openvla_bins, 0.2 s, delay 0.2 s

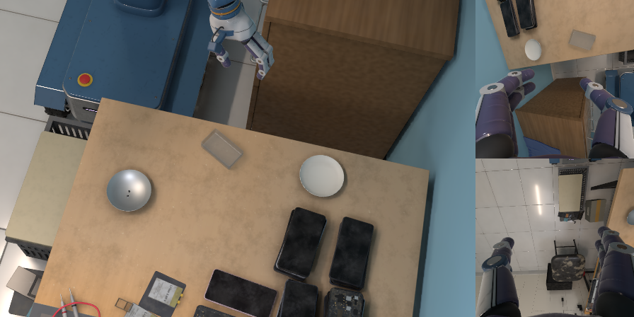R -654 -216 1319, -6 39 92, 98 22 -3, 126, tips 0 -75 146, 12 74 147, -12 74 147. L 17 -191 1462, 25 62 75, -84 -24 49, 71, tips 0 49 146, 12 -39 147, -12 -39 147. Camera 1535, 6 -39 -92

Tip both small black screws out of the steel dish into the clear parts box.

128 128 128 128 128 128 255 128 128 128 128 128 128 128 128 128 112 147 137 122 150 146 81 128 122 128 128 133 128 128 133 128
